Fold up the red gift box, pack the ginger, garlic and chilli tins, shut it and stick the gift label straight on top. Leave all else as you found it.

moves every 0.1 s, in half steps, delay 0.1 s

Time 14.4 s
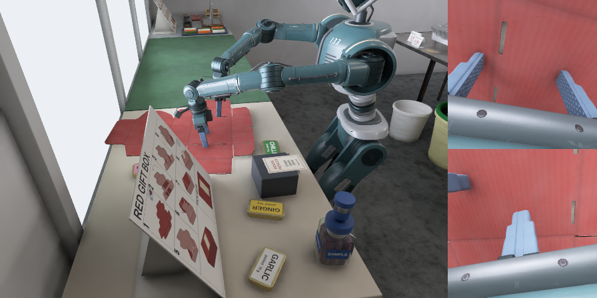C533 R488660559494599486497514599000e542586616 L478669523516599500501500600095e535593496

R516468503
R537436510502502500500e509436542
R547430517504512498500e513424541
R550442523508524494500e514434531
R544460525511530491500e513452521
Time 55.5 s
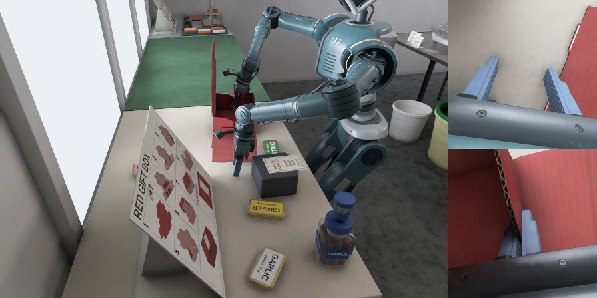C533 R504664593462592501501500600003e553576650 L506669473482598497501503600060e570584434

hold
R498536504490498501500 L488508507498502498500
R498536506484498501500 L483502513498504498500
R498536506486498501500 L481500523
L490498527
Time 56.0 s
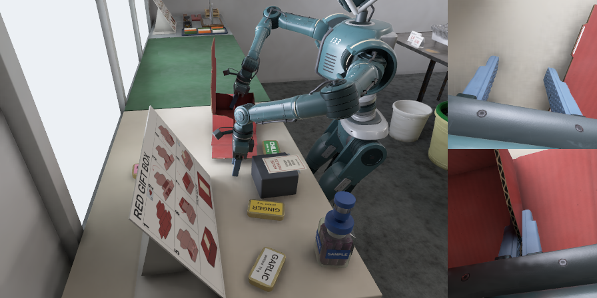C533 R504664593461592494501507600003e555577654 L504669474483598498503503600060e568584435

L494484526
R498536502500498500500 L496466528
R498536502506498500500 L496456534
R498538500512498499500 L496458536
R498538500510498499500 L496464534
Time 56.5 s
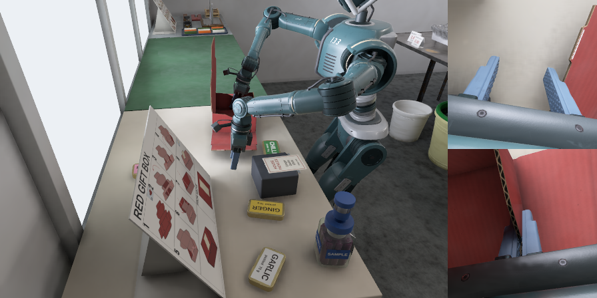C533 R504664593461592498502503600003e553576651 L504662478483598497503503600059e568582436

L496468534
L496470538
L496476538
L497488542500500502500
L497500548500500504500e479488519
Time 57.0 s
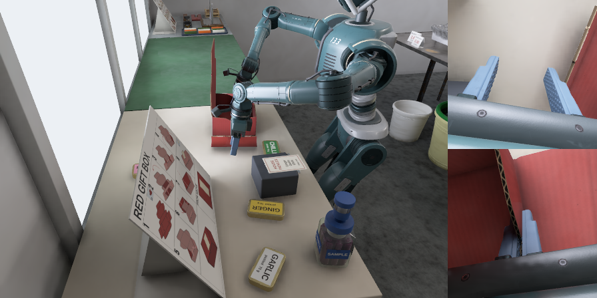C533 R504664593461592501502500600003e553576650 L504654487482598497502503600060e565579438

L497510552498500506500
L497508550498500506500
L497490544500500506500
L496466536500500506500
L496456538500500506500
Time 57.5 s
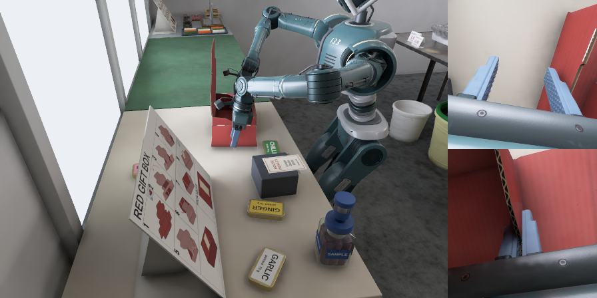C533 R504664593461592501502500600003e553576651 L505652499477597497502503600060e560577443

L497456544500500504500
L497462552500500506500
L498466558500500506500
L496474564500500506500
L496482566500500506500
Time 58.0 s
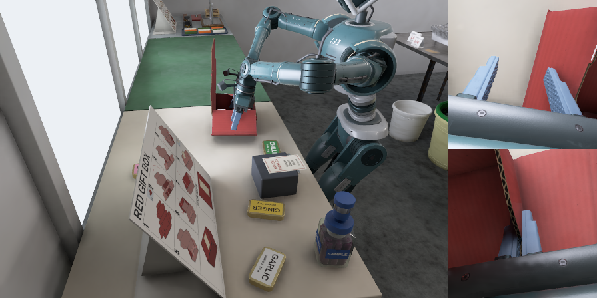C533 R503664593461592501502500600003e553576650 L505641511471596497502503600060e555572450

L496492568500500506500e467484548
L496502568500500506500e467486550
L496512568500500504500
L496520566500500502505
L493528557502502502500
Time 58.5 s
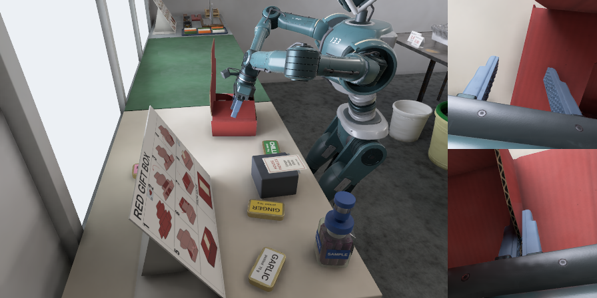C533 R503664593461592501502500600003e553576650 L505640529466594497502504600060e546569463

L493538545504502504507
L490544531506502508500
L487546519505502510490
L484550507503500512500
L482550499501500514478
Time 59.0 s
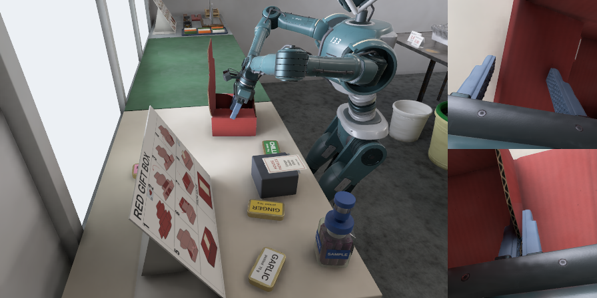C533 R503664593461592501502500600003e553576650 L505648537459591501503500600062e543574468

L482548495501500514500
L482546495501500514478
L482542495501500514500
L482538495501500514490
L481526491501500514490
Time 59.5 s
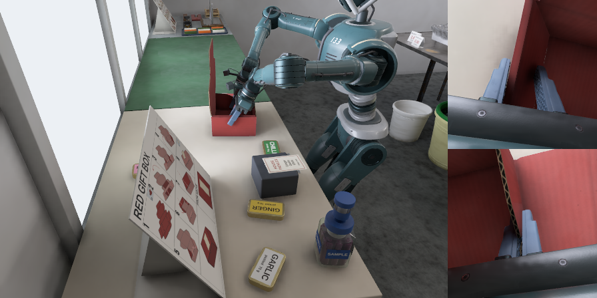C533 R503664593461592501502500600003e553576650 L502656535447585501503500600028e542579467

L483520489499500514472
L483518491499500512500
L486516497501500510500
L486516499
hold
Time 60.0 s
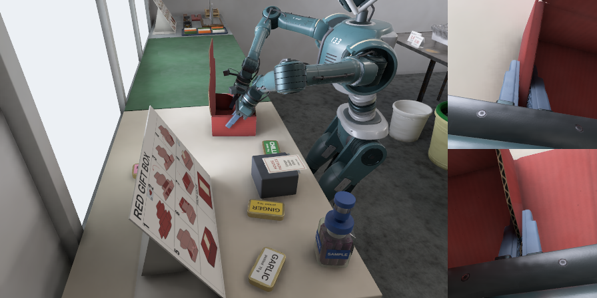C533 R503664593461592501502500600003e553576650 L500658533440580503504499600009e543581465

hold
R498518504500498498510 L486518499498498504508
R496502502500498498513
R496498502 L488516497
R496498502498498500500 L496514494498496500508
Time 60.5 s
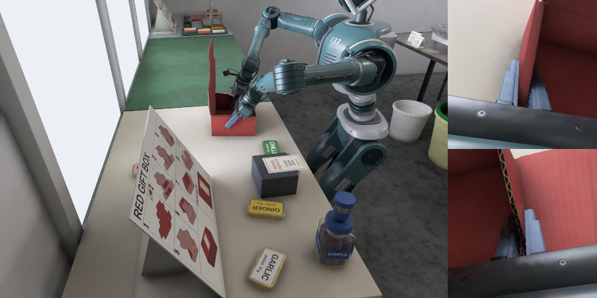C533 R503664593462592501501499600016e553576651 L499658534438578503504500600010e543582465

L498512494500498498500
R500492498500498500507 L498512494498498500500
R508460500 L496516494495498512500
R516424499500500500506 L496518496492500527500
R520404501 L496522496488500537500
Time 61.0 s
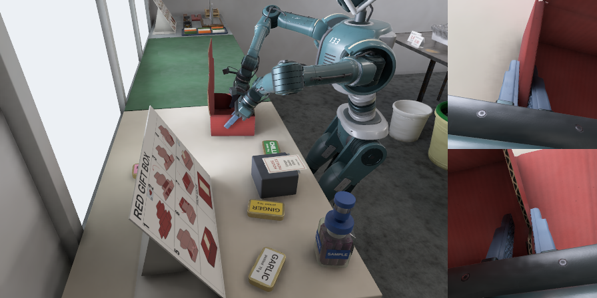C533 R504658593462592500500500600027e555571653 L498658534434575502503501600010e542583466

R519408509e531446520 L498526498488500539500
R511438541e542464539 L502530496490498531508
R501470578500500500503e554486559 L504534494491496523510e488532529
R496494600e558508569 L506536494491496517508
R494504601502500498505 L506538494493496510510
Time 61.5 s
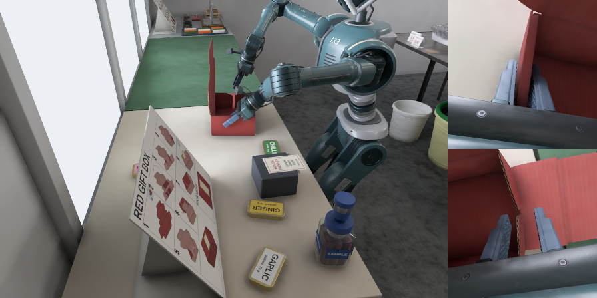C533 R508641604461592500500501600032e567564665 L497656534424565501504504600021e541583468

R494518599502502498500 L508532494498496498500
R496530596502502498508e549544553 L507524492501494484515
R498542596502502496500e545546545 L505510490503494478500
R498546592504502496508e540540538 L501496490505496478500
R498548590e538542532 L498490494505498486500
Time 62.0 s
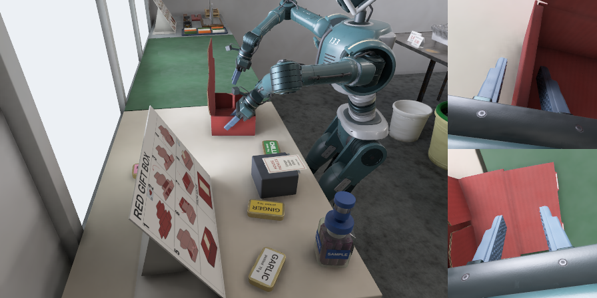C533 R507648630464593501501499600049e580574678 L499658534435576501503502600040e543581466

R500548590502502498507e534540526
R500548590502502498500e533530522
R499544584504502498500
R499530554
hold
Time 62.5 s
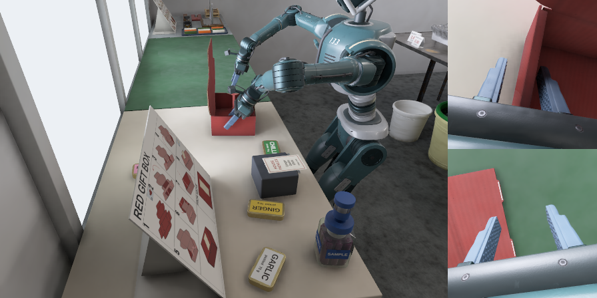C533 R507660652466594504503497600060e587581683 L498657533439579502503500600040e543580465

R500502500 L500500498
hold
hold
hold
R502498500 L500500500
L502498500
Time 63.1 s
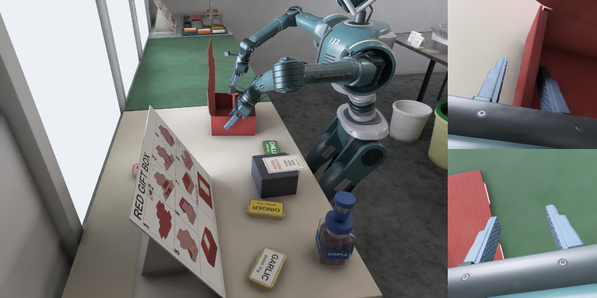C533 R507660653466594504503496600060e588581683 L498657533439579502503500600040e543580465

R502498500
hold
hold
R502524504500502500500 L500504502500500500496
R502546508 L498506504
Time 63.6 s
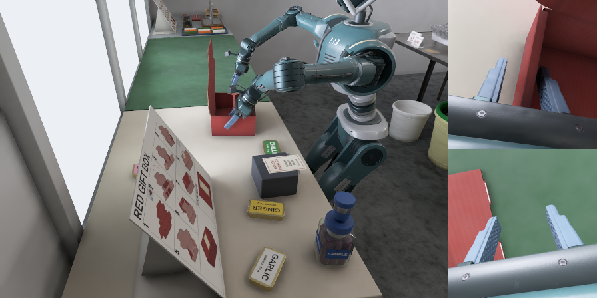C533 R508661653466594505503496600060e588581683 L499657533439579502503500600036e543580465

R502550506 L496506506500502500496
R500534502 L494506504
R500516500500502500500 L496506504500502500496
L496508504
L496510504500500500496
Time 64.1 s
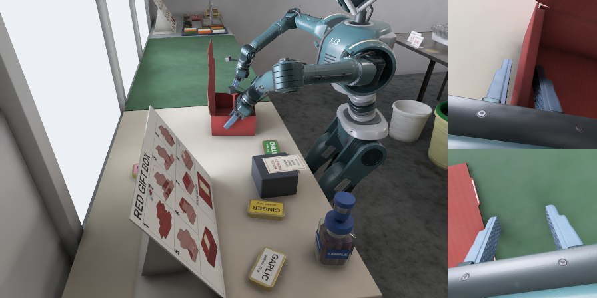C533 R508668654466594505504497600059e586584683 L498658534439579502504500600028e542581466

L498514502
L498516500500500500496
L498516500
R500510500 L498516498500500500496
hold
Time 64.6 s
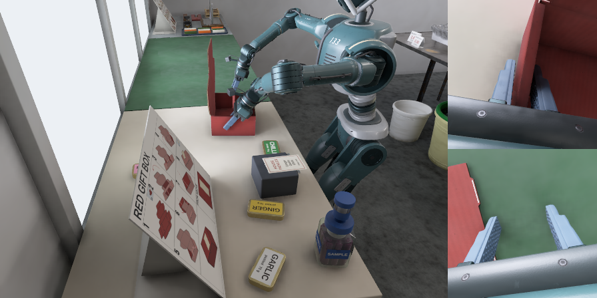C533 R508668654465594504504497600059e586584683 L498660534439579503504500600016e542582467

L498514498498500500496
hold
L498512498500500502497
hold
L498512500500500502497
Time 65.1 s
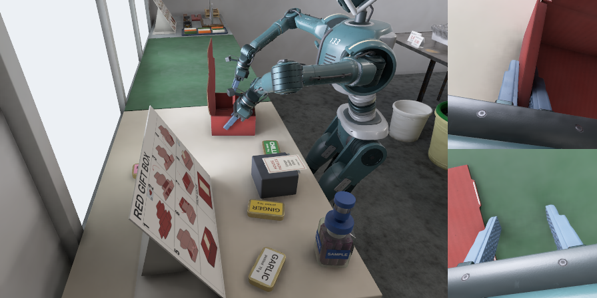C533 R508668654465594504504497600059e586584683 L498660534439579503504500600011e542582467

hold
L498512498500500502495
R502504496 L498512496508500502500
R503498490 L498512492514500501500
R503498478 L498512494512500501500
R500494474
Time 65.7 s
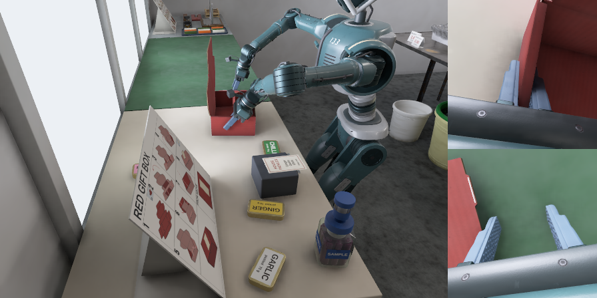C533 R509667652466594505505496600059e586584683 L498660534440579508504493600010e544583463

R499482478
R497466476498500500500 L498512500500498502500
R497458476 L498512506496498502500
R498460474 L498512508490500503500
R498462472 L498512506492500502500
